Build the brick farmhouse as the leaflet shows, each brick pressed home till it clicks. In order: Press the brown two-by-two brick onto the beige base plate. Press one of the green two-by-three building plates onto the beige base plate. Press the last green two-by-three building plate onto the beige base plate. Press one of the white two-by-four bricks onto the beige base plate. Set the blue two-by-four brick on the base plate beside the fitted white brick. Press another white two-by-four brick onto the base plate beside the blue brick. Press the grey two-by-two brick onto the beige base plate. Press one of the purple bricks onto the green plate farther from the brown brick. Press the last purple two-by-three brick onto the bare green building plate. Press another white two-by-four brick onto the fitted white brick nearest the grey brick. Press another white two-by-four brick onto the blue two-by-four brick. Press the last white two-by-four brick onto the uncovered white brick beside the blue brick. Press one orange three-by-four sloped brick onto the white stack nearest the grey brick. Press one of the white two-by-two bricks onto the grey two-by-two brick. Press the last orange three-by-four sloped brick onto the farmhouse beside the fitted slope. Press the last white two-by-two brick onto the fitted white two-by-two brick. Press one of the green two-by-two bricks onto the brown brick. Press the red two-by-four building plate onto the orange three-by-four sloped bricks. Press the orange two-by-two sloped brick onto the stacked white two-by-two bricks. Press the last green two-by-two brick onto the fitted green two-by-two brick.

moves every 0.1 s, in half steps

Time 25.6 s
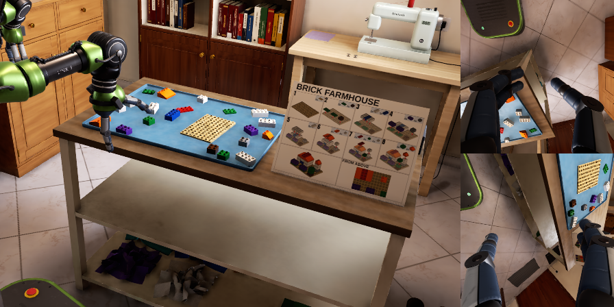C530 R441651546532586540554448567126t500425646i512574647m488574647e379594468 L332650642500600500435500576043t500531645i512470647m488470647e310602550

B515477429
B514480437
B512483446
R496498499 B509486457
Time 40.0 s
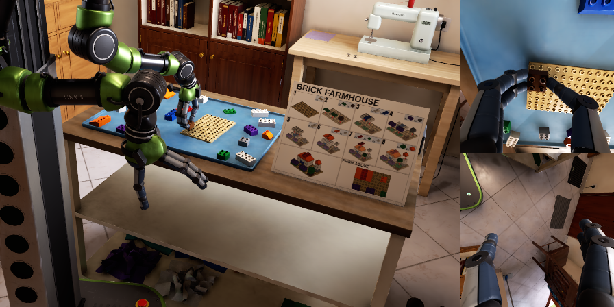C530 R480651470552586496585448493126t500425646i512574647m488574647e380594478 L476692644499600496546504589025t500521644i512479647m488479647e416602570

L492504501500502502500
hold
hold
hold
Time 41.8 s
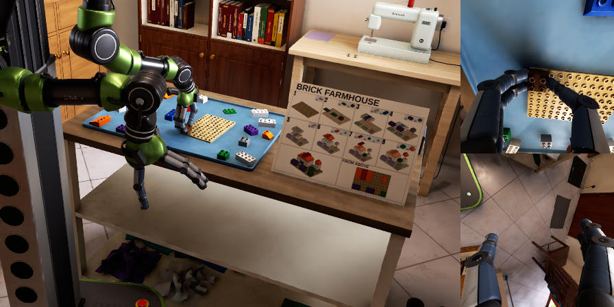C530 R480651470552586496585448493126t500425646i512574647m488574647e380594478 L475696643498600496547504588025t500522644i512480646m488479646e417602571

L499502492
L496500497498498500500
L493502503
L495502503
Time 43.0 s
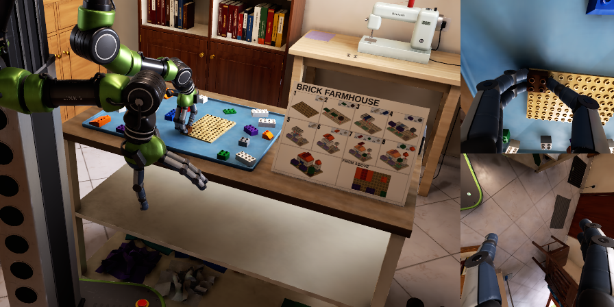C530 R480651470552586496585448493126t500425646i512574647m488574647e380594478 L475697643498600497546504588025t500521643i512479646m488479646e417602572

L498520500
L498512500
R501498504 L498504500
hold
L498504500
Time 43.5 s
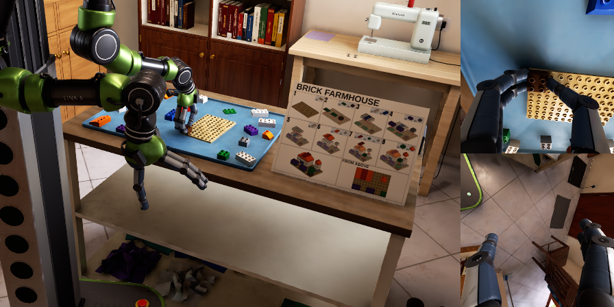C530 R480651470552586496585448493126t500425646i512574647m488574647e380594478 L475697643498600496546504588025t500521643i512479646m488479646e417603571

hold
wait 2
L498502500t500486495i500513496m500513496
L498498498t500499500i500501500m500501500
L498496498t500501500i500499500m500499500
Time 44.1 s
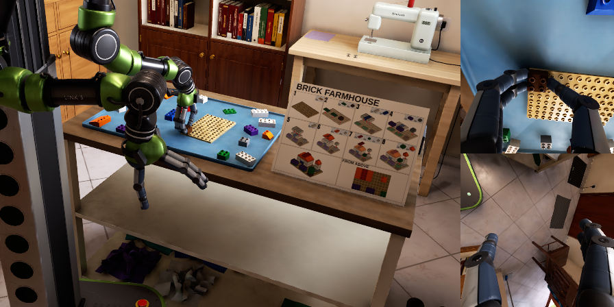C530 R480651470552586496585448493126t500425646i512574647m488574647e380594478 L475697643498600496546505588027t500523644i512478646m488478646e417602571

L500492500t500502500i500497500m500497500
L500482500t500503500i500496500m500496500
L500472500
L500464500i500497500m500497500
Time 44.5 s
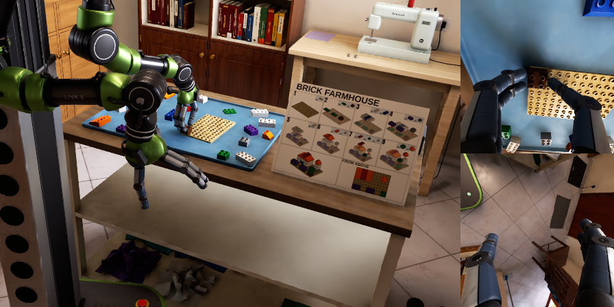C530 R480651471552586495585448493126t500425646i512574647m488574647e380594478 L475694643498600496546505588033t500525644i512475646m488475647e416602570

L498466500t500502501i500497500m500497500
L500474500t500502501
Lt500503501
L500494500
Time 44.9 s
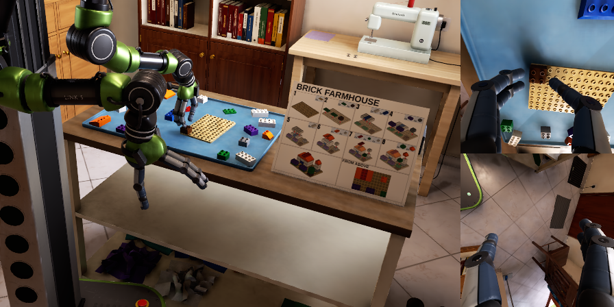C530 R480651470552586496585448493126t500425646i512574647m488574647e380594478 L475690643498600496546504588038t500528645i512472647m488472647e415602569

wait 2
Li500499500m500499500
Lt500507503i500493502m500493502
Lt500521505i500479504m500479504
Lt500536502i500466502m500466502
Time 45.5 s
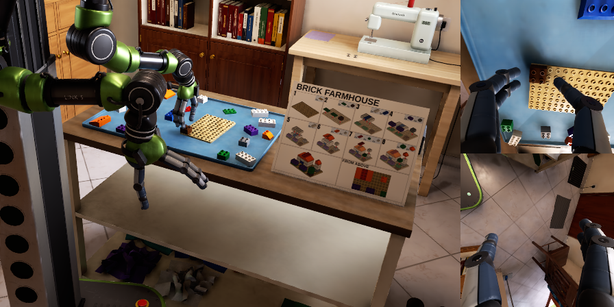C530 R480651470552586496585448493126t500425646i512574647m488574647e380594478 L475690643498600496546505588054t500536648i512465649m488465649e415602569

Lt500537498i500465499m500466499
Li500474497m500474497
Lt500515497i500484497m500484497
Lm500492498
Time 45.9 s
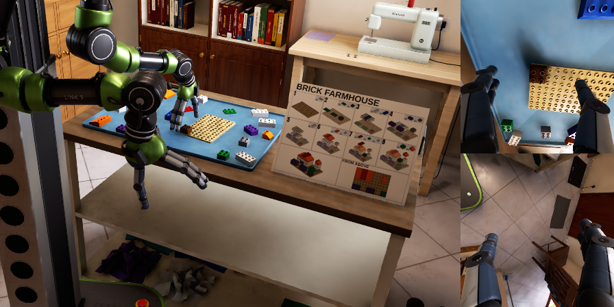C530 R480651470552586496585448493126t500425646i512574647m488574647e380594478 L475690643498600496546505588126t500574646i512428648m488428648e415602569

hold
L502496502500498500500t500496499i500503499m500503499
L510482514500492500500t500488500i500512500m500511500
L523464530502486500500m500511500
L543450558502474500500t500489499i500510499m500511499
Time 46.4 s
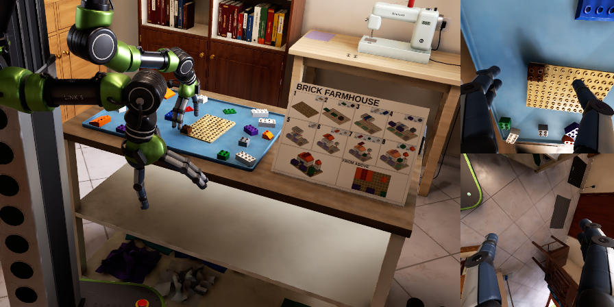C530 R480651470552586496585448493126t500425646i512574647m488574647e380594478 L476688645498600496544504590112t500566646i512436647m488436647e416602570

L560446581502462500500t500489499i500510499m500510499
L575450600502454500500t500489500i500510500m500511500
L581458609504450501500t500488500i500512500m500512500
L585464613504448501500t500487498i500512499m500512498
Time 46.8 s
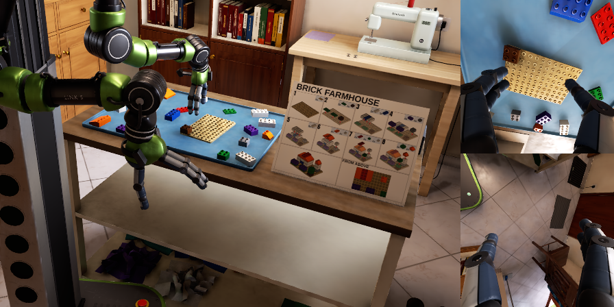C530 R480651470552586496585448493126t500425646i512574647m488574647e380594478 L486680658499600497523503597088t500553646i512447647m488448647e426604582

L586470616504448501500t500488495i500511496m500512495
L586474616504446499500t500487489i500512490m500512489
L586480616504446499500t500487486i500513485m500513486
L586488616504446499500t500489489i500512488m500511489
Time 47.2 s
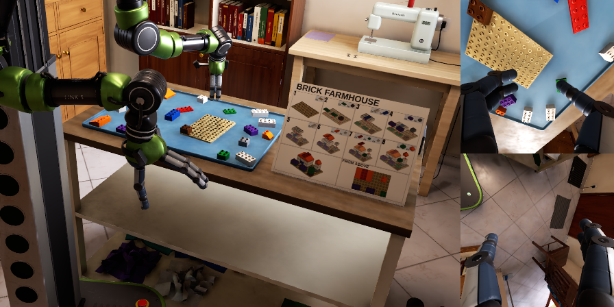C530 R480651471552586496585448493126t500425646i512574647m488574647e380594478 L500676677500600498494502600054t500536636i512464638m488465637e443602599

L583498611502450498500t500490494i500511493m500510494
L570512593502458500500t500500499i500499500m500499500
L550522567502468500500t500490495i500507497m500507497
L528520537t500497499i500502499m500502499
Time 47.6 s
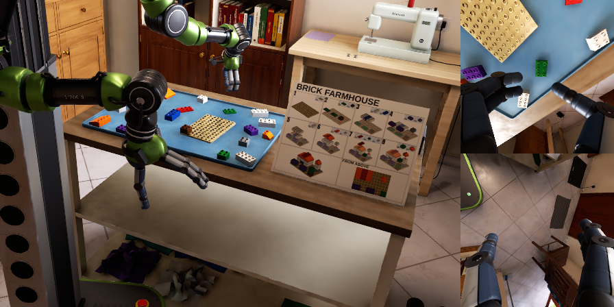C530 R480651471551586495585448493126t500425646i512574647m488574647e380594478 L513678693500600499470501595040t500529630i512471632m488472632e461593618

L512512516t500490496i500508497m500508497
Lt500500502i500502501m500502501
Lt500496499i500503499m500503499
Lt500503502i500500501m500499501
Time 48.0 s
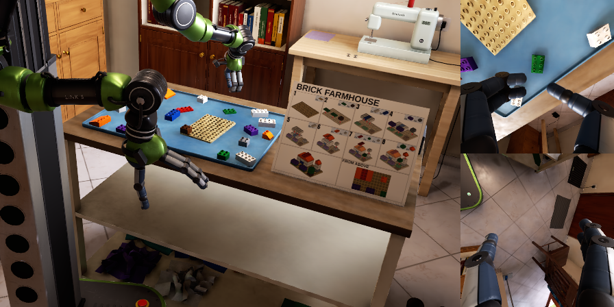C530 R480651471551586495585448493126t500425646i512574647m488574647e380594479 L514679695500600500466500594028t500523628i512477630m488477630e465589622

Lt500502501
L498498498m500499501
R498506500 L498496498e495510495
R498514498e500514500 Le493522493
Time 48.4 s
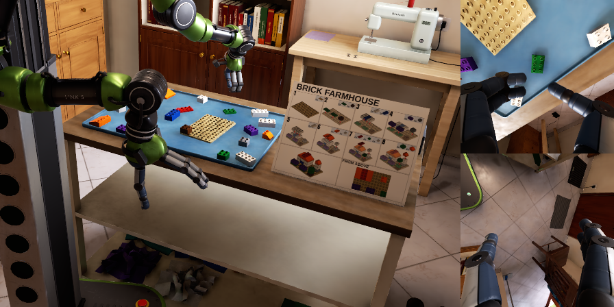C530 R480651471551586495585448493126t500425646i512574647m488574647e380594478 L514679695500600500466500594031t500524629i512477631m488476631e465590621

R496524497e500524500 Le489534490
R496532497e500534500 Le488544488
R498540498e500542500 Le486552486
R498546498e500548500 Le486558486
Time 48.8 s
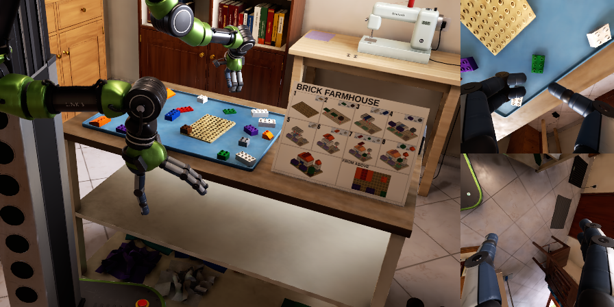C530 R480656471551586495585448493126t500425646i512574647m488574647e380598478 L514679695500600500466500594031t500525629i512477631m488476631e463596620

R498552498e500552500 Le488562488
R498554498e500554500 Le488564488
R498554498e500556500 Le489564490
R498552500e500554500 Le491562490
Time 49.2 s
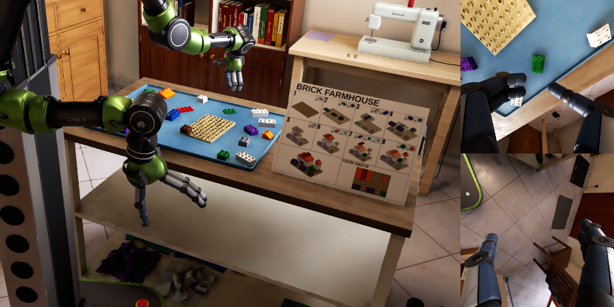C530 R480664471551586495585448493126t500425646i512574647m488574647e380607478 L514679695500600500466500594031t500525629i512477631m488476631e461606618

R498550500e500552500 Le493556493
R498546500e500546500 Le495550495
R496538497e500538500 L498498500e496542497
R496530497e500530500 Le498532498
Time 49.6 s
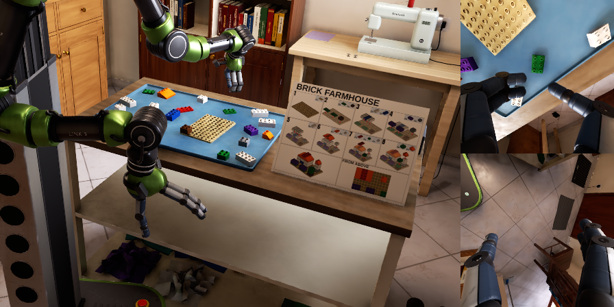C530 R480672471551586495585448493126t500425646i512574647m488574647e380615478 L514679695500600500466500594031t500525629i512477631m488476631e460614617

R496520497e500520500 L498500500
R498512498
hold
hold
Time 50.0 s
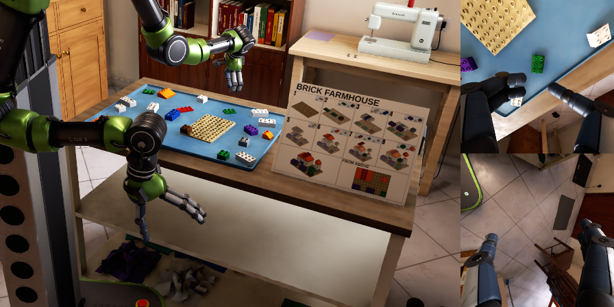C530 R480674471551586495585448493126t500425646i512574647m488574647e380617478 L514679695500600500466500594031t500525629i512477631m488476631e460617617

hold
L498502498
L496526497
L497554495
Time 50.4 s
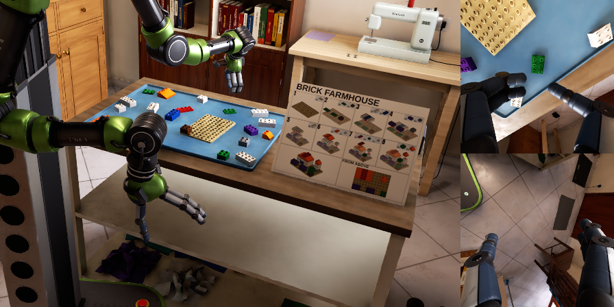C530 R480674471551586495585448493126t500425646i512574647m488574647e380617478 L514681695500600500466500594031t500525629i512477631m488476631e460616617

L497574495
L499576496500498498500
L499554496
L498530498
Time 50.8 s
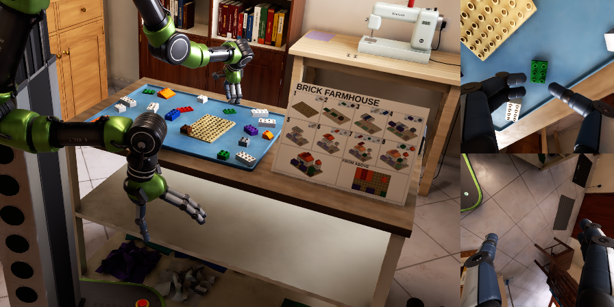C530 R480674471551586495585448493126t500425646i512574647m488574647e380617478 L514692694500600499466501594031t500525629i512477631m488476631e461616618

hold
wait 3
L498498498
hold
L497496495
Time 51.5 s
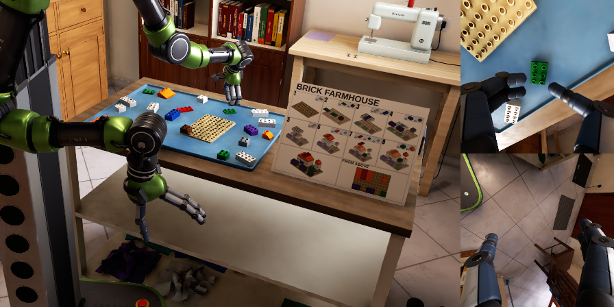C530 R480674471551586495585448493126t500425646i512574647m488574647e380617478 L514693694501600500465500594031t500525629i512477631m488476631e461615618

hold
hold
hold
hold
L498518500502500500500
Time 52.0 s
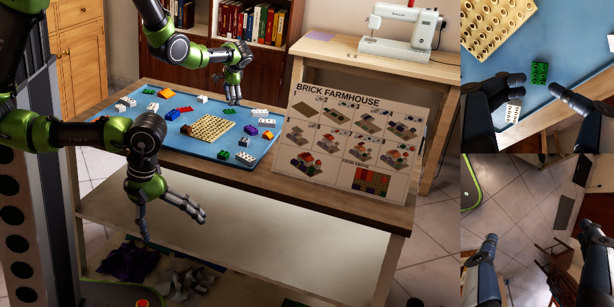C530 R480674471551586495585448493126t500425646i512574647m488574647e380617478 L514693694501600500465500594031t500525629i512477631m488476631e461616618

L500536500
L500548500
L500544500
L498530500500502500500
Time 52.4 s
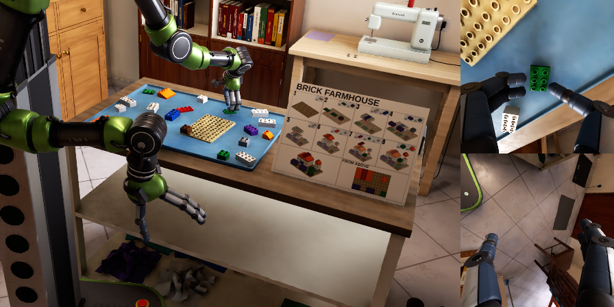C530 R480674471551586495585448493126t500425646i512574647m488574647e380617478 L514699694500600500465500594031t500525629i512477631m488476631e463614620

hold
hold
hold
hold
Lt500495500i500505500m500505500
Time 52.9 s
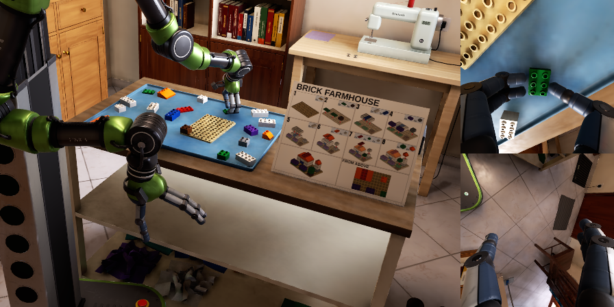C530 R480674471551586495585448493126t500425646i512574647m488574647e380617478 L514701694500600500466500594031t500524629i512477631m488476631e464614620

hold
Lt500495500i500505500m500505500
Lt500495500i500505500m500505500
Lt500495500i500505500m500505500
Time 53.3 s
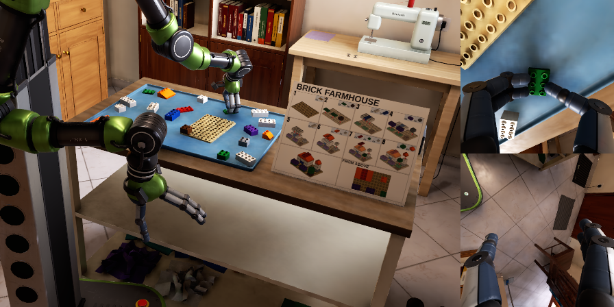C530 R480674471551586495585448493126t500425646i512574647m488574647e380617478 L514701694500600500466500594020t500519629i512482631m488482631e464614620

Lt500495500i500505500m500505500
Lt500499500i500501500m500501500
Lt500498498i500502498m500502498
Lt500496497i500504497m500504497
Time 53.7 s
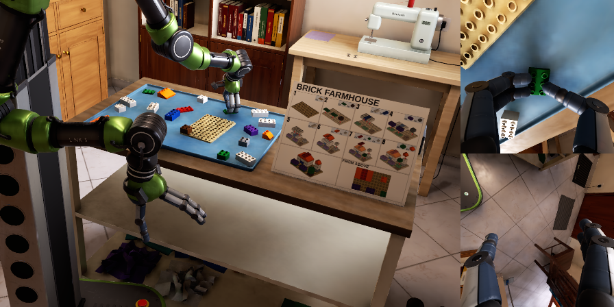C530 R480674471551586495585448493126t500425646i512574647m488574647e380617478 L514701694500600500466500594015t500516629i512484631m488484631e464614620

Lt500494496i500505497m500505497
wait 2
L491478492500492500500t500494497
L481460483500480500500
L454452460502456500500
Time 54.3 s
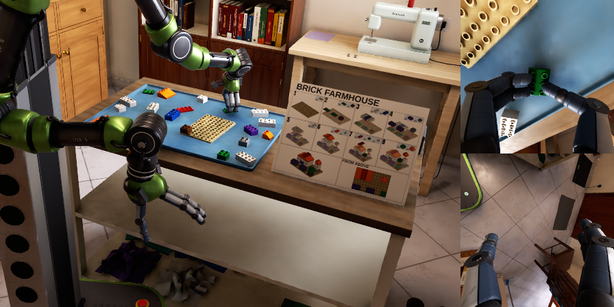C530 R480674471551586495585448493126t500425646i512574647m488574647e380617478 L513699694500600500463500593015t500516629i512484631m488484631e462615619

L429456438502430500500
L410470420502412502500
L405482415500404502500
L417498427500418502500
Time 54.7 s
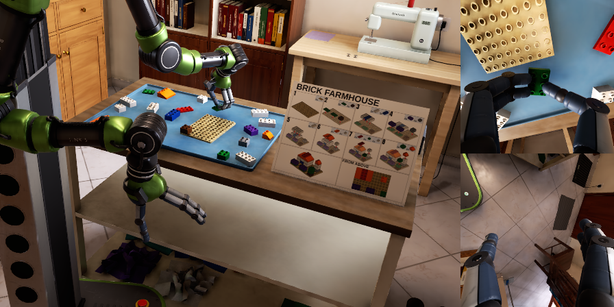C530 R480674471551586495585448493126t500425646i512574647m488574647e380617478 L503694685500600501434499575015t500516629i512484631m488484631e454621610

L436510445500438502500
L461512467500460502500
L477510480
hold
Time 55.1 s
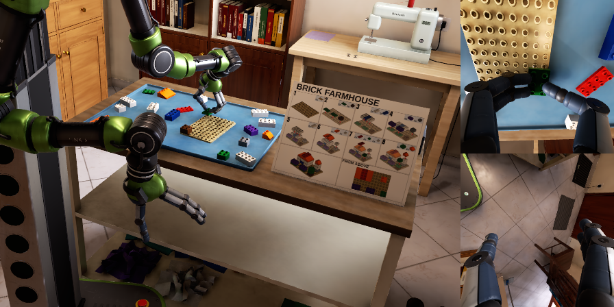C530 R480674471551586495585448493126t500425646i512574647m488574647e380617478 L493695677499600501412499548015t500516629i512484631m488484631e450622607

L495502495500496500500
hold
hold
hold
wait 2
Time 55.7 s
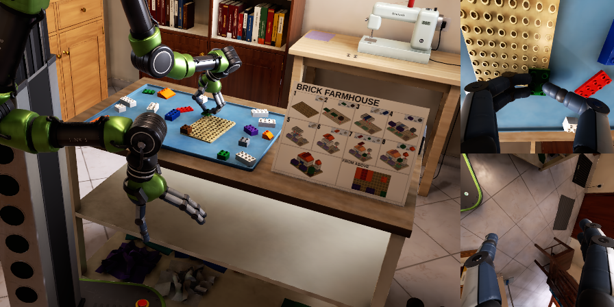C530 R480674471551586495585448493126t500425646i512574647m488574647e380617478 L493696676499600501411498546015t500516629i512484631m488484631e450623607

L498508498
L497516495498500500500
L499520496
L499516496
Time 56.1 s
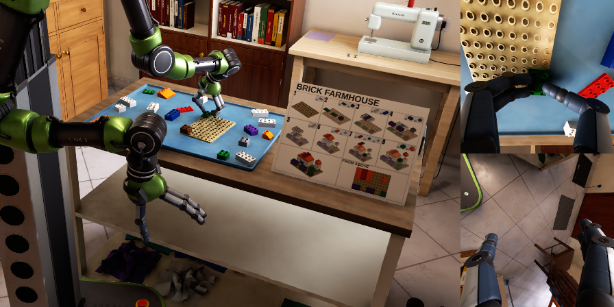C530 R480674471551586495585448493126t500425646i512574647m488574647e380617478 L493698676499600500411499546015t500516629i512484631m488484631e450622607

L499510496
L497504495
L494502499
L493502503
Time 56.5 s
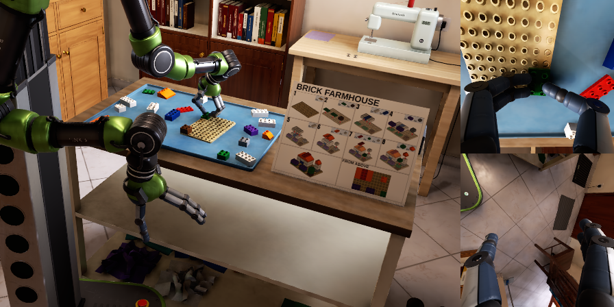C530 R480674471551586495585448493126t500425646i512574647m488574647e380617478 L493699676499600500411499546015t500516628i512483631m488483631e450622607

L497502506
L503502505
L504502501
L504500499
